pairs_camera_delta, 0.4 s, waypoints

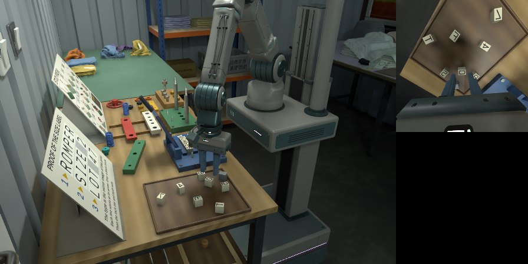R 34 108 896, 2 89 45, -90 -19 40, 29. Base. Camera 569, -1 -89 -46

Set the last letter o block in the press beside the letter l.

position x=-2 y=+15 z=+2 rotation rx=+0.1 ry=+1.2 rz=+0.7 | base forward=+0 left=+0 turn_left=+0.0
